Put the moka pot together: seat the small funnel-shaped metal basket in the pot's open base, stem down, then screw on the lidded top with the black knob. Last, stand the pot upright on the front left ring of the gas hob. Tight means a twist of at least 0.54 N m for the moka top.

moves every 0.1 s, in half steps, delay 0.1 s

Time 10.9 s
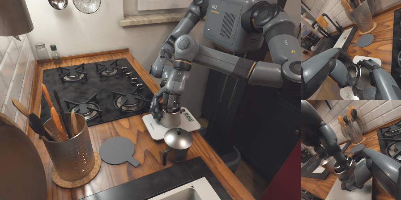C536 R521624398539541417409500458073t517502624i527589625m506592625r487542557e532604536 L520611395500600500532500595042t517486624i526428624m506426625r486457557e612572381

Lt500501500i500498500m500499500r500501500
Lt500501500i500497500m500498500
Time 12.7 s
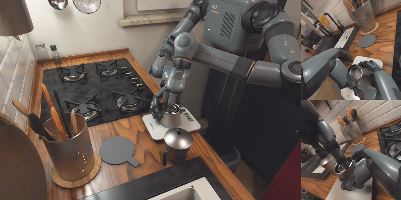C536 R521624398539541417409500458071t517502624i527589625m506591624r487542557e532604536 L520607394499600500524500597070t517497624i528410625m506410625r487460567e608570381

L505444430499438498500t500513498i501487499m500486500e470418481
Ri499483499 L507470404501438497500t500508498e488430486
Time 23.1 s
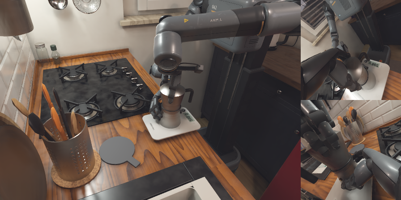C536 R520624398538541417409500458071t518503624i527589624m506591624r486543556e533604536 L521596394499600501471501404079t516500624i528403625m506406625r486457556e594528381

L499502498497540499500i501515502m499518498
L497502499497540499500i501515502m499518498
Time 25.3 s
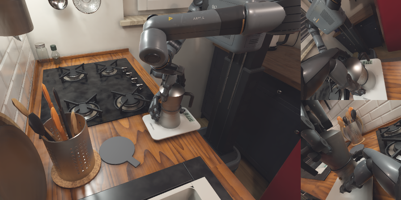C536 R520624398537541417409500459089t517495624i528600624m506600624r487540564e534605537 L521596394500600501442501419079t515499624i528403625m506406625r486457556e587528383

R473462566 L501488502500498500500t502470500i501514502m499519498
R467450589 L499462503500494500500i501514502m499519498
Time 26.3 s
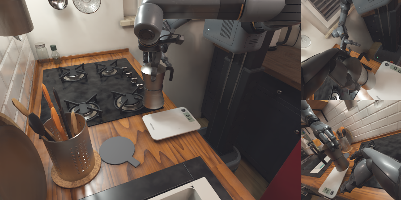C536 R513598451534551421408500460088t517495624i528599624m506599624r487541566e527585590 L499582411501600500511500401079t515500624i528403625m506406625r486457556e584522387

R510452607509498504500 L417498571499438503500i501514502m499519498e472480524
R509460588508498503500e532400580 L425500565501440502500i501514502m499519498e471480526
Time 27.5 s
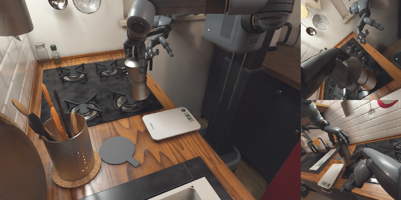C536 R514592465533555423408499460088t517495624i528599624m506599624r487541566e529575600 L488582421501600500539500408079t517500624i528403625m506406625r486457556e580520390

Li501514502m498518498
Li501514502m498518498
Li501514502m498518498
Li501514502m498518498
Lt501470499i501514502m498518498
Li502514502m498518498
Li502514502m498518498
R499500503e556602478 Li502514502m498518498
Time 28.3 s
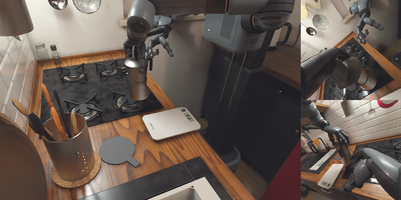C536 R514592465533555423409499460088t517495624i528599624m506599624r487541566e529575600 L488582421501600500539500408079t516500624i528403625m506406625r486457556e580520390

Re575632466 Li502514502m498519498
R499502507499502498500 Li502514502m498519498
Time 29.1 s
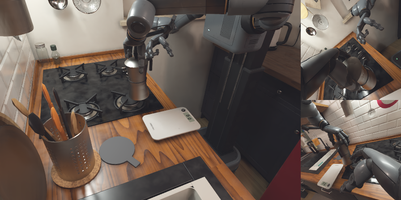C536 R514591464533555423409499460088t517495624i528599624m506599624r487541566e539591596 L487582421501600501540500408079t516500624i528403625m506406626r486457556e580520390

L467496528501488502500i502514502m498518498
L459500530501484502500i502514502m498518498
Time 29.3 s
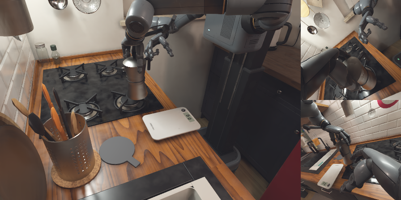C536 R514591465533555423409499460088t517495624i528599624m506599624r487541566e539591596 L484582424500600501544500410079t516500624i528403625m506406625r486457556e578520391

R502500499 L466508522501488502500i502514502m498519498
L482518509i502514502m498519498
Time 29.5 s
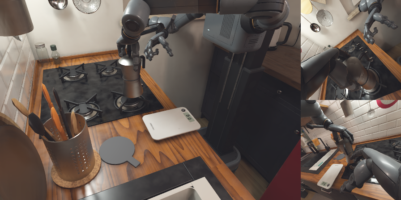C536 R514592466533554423408499460088t517495624i528599624m506599624r487541566e539591596 L480583427500600501548501412079t516500624i528403625m506406625r486457556e575521393

L495520503i502514502m498519498
L501512502i502514502m498518498e495500503
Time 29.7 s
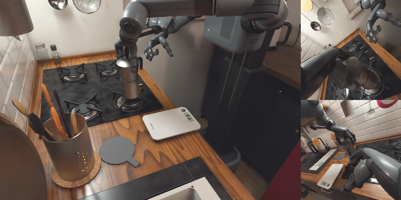C536 R514592465533555423408499460088t517495624i528599624m506599624r487541566e539591596 L479586426500600501548501412079t516500624i528403625m506406625r486457556e574522393

L502504504i502514502m498518498
L501498502498498501500i502514502m498518498
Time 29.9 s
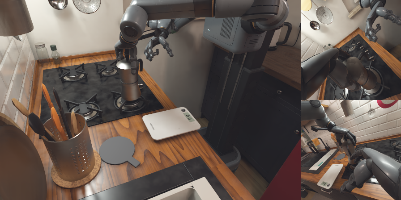C536 R514591465533555423409499460088t517495624i528599624m506599624r487541566e539591596 L479586427500600501548501412079t516500624i528403625m506406625r486457556e573521394

L503498501i502514502m498519498
L502496499500500500500i502514502m498519498
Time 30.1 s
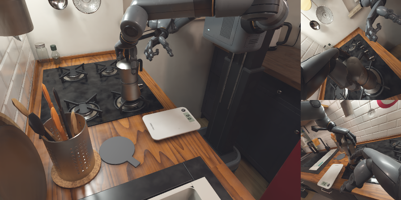C536 R514592465533555423408499460088t517495624i528599624m506599624r487541566e539591596 L479587427500600500549501413079t516500624i528403625m506406625r486457556e574521393

Li502514502m498519498
Li502514502m498518498
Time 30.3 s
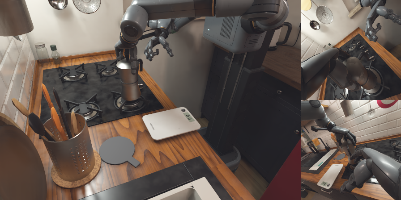C536 R514592465533555423408499460088t517495624i528599624m506599624r487541566e539591596 L479586427500600501549501413079t516500624i528403625m506406625r486457556e574521393

L501500502i502514502m498518498
L501504502i502514502m498519498
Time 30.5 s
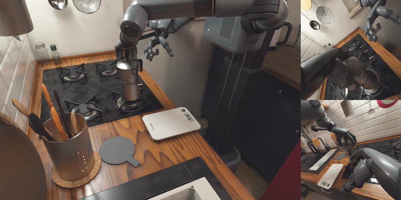C536 R514592465533555423408499460088t517495624i528599624m506599624r487541566e539591596 L479587427500600501549501413079t516500624i528403625m506406625r486457556e574521393

L501506502i502514502m498519498
L502508499i502514502m498519498
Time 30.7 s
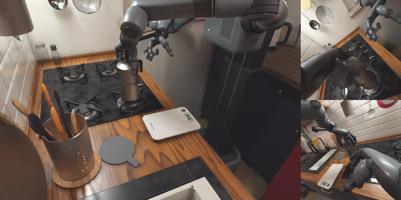C536 R514592465533555423408499460088t517495624i528599624m506599624r487541566e539591596 L479588427500600501549501413079t516500624i528403625m506406625r486457556e573522393

L502508499i502514502m498519498
L503510501i502514502m498518498
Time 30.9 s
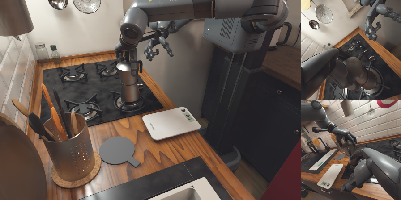C536 R514591465533555423408499460088t517495624i528599624m506599624r487541566e539591596 L479588427499600501549501413079t516500624i528403625m506406625r486457556e573522393

L500496500i502514502m498518498
Li502514502m498518499
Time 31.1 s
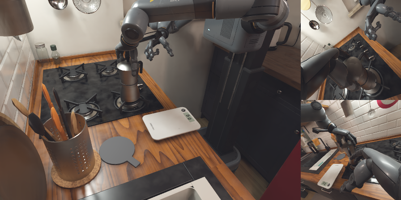C536 R514591465533555423408499460088t517495624i528599624m506599624r487541566e539591596 L479588427499600501549501413079t516500624i528403625m506406625r486457556e574522393

Li502514502m498518499
Li502514502m498518498
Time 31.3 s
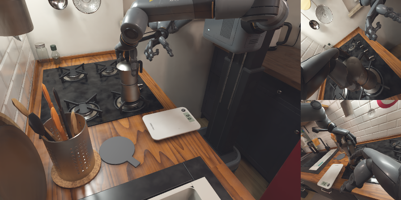C536 R514592465533555423408499460088t517495624i528599624m506599624r487541566e539591596 L478588427500600501549501413079t516500624i528403625m506406626r486457556e573522393

Lt502471500i502514502m498519498
Li502514502m498519498
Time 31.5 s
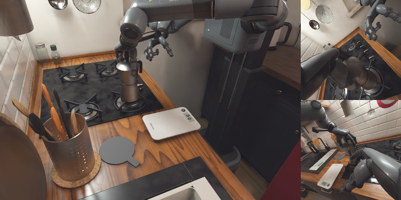C536 R514592465533555423408499460088t517495624i528599624m506599624r487541566e539591596 L479588427500600501549501413079t516500624i528403625m506406626r486457556e573522393

L503500501t501478501i501510502m499514499
Lt500492501i501504501m499505500
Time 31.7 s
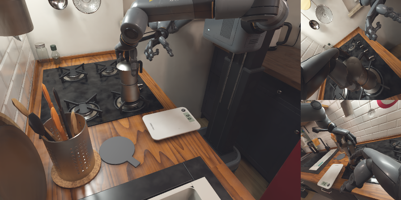C536 R514591465533555423408499460088t517495624i528599624m506599624r487541566e539591596 L479588427500600501549501413079t516500624i528403625m506406626r486457556e573522393

Lt500499500i500499500m500499500
Lt500501500i500499500m500498500
Lt500501500i500499500m500498500
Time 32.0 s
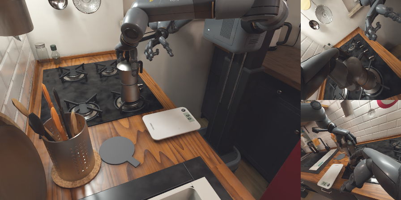C536 R514591465533555423408499460088t517495624i528599624m506599624r487541566e539591596 L479588427500600501549501413083t516502623i528401625m506405626r486457556e574522393

Lt500501500i500501501m500498500
Lt501505500i500499500m500494500r500501502
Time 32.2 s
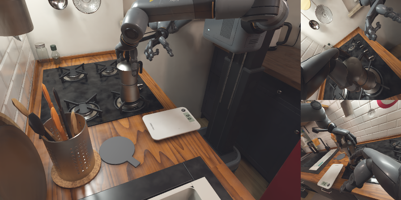C536 R514591465533555423408499460088t517495624i528599624m506599624r487541566e539591596 L479588427500600501549501413085t516503623i528400625m506404626r486457556e574522393

Lt501508499i500495499m500492500r500502505
Lt501509498i501494498m500493499r500503506
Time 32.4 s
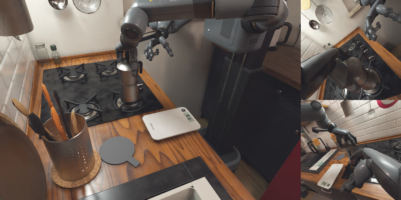C536 R514591465533555423408499460088t517495624i528599624m506599624r487541566e539591596 L479588427500600501549501413091t516507623i529399625m506400626r486457557e573522393

Lt501504499i501494498r500502507
Lt500501500i500498499r500501505
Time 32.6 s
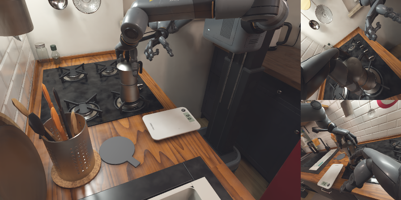C536 R514591465533555423408499460088t517495624i528599624m506599624r487541566e539591596 L479588427500600501549501413096t517512622i529394624m506396625r487459562e573522393

Li500501501r500500504
L500496500i500503501
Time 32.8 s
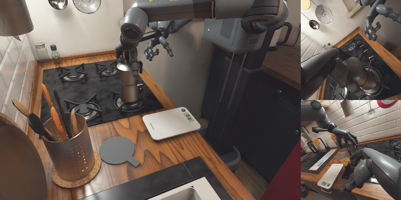C536 R514591465533555423408499460088t517495624i528599624m506599624r487541566e539591596 L479588427500600501549501413096t517512622i529393623m506395625r487460565e573522393

L500480500t500499500
L500458500
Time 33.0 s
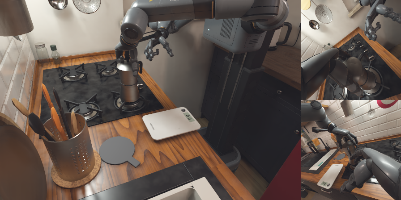C536 R514591465533555423408499460088t517495624i528599624m506599624r487541566e539591596 L479587427500600501549501413096t517512622i529396624m506395625r487460566e574522393

L500432500
L504414500e510464506
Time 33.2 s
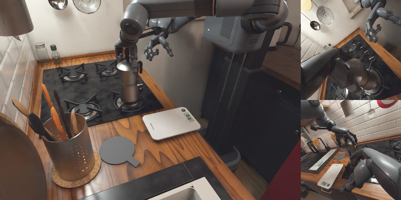C536 R514592465533555423408499460088t517495624i528599624m506599624r487541566e539591596 L479582427500600501549501413096t517511622i529398625m506395625r487460566e575520393

L529414503e530456498
L556424509
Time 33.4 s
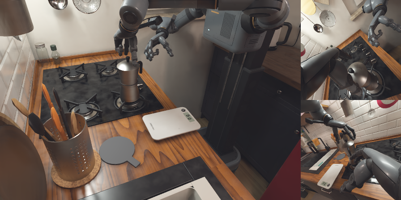C536 R514591465533555423408499460088t517495624i528599624m506599624r487541566e539591596 L480572427499600501549501413096t517511622i529398625m506395625r487460566e578515393

L578446512
L584462511
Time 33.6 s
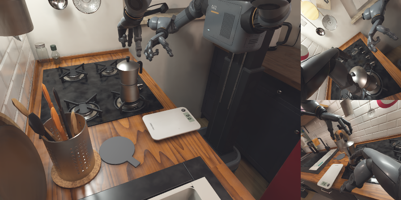C536 R514592465533554423408499460088t517495624i528599624m506599624r487541566e539591596 L487564428499600501549501413096t517511622i529398625m506395625r487460566e586511390

L572476508e562480482
L551484508
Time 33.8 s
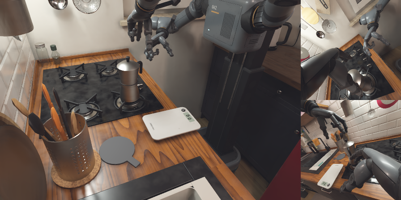C536 R514591465533555423409499460088t517495624i528599624m506599624r487541566e539591596 L496561429499600501549501413096t517511622i529398625m506395625r487460566e593509388

L523492506
L506498504
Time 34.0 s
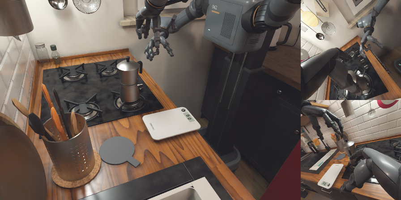C536 R514591465533555423409499460088t517495624i528599624m506599624r487541566e539591596 L501559430499600501549501413096t517511622i529398625m506395625r487460566e596508387

hold
hold
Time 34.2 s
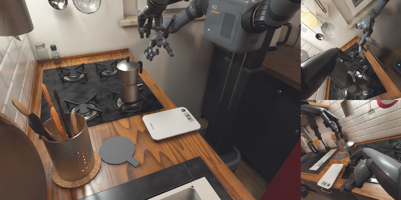C536 R514591465533555423408499460088t517495624i528599624m506599624r487541566e539591596 L501559430500600501549501413096t517511622i529398625m506395625r487460566e596508387

hold
hold
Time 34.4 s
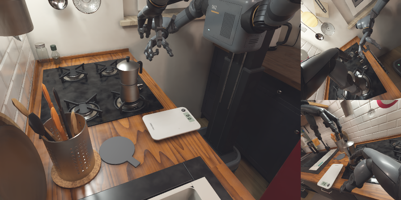C536 R514591465533555423408499460088t517495624i528599624m506599624r487541566e539591596 L501559430500600501549501413096t517511622i529398625m506395625r487460566e596508387

hold
hold
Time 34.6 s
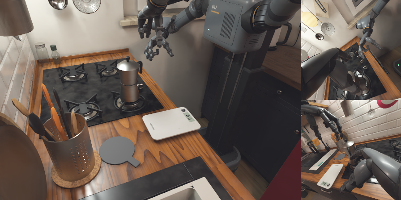C536 R514591465533555423408499460088t517495624i528599624m506599624r487541566e539591596 L501559430500600501549501413096t517511622i529398625m506395625r487460566e596508387

hold
hold
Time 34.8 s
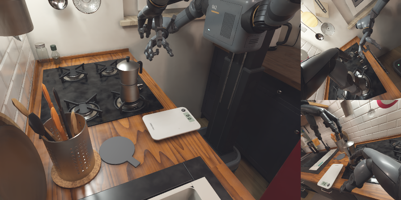C536 R514591465533555423408499460088t517495624i528599624m506599624r487541566e539591596 L501559430500600501549501413096t517511622i529398625m506395625r487460566e596508387

hold
hold
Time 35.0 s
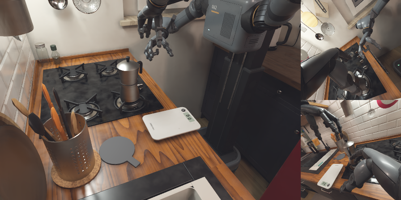C536 R514591465533555423408499460088t517495624i528599624m506599624r487541566e539591596 L501559430500600501549501413096t517511622i529398625m506395625r487460566e596508387

hold
hold
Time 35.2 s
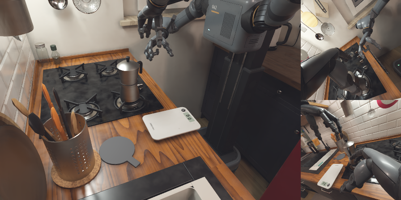C536 R514591465533555423408499460088t517495624i528599624m506599624r487541566e539591596 L501559430500600501549501413096t517511622i529398625m506395625r487460566e596508387

done
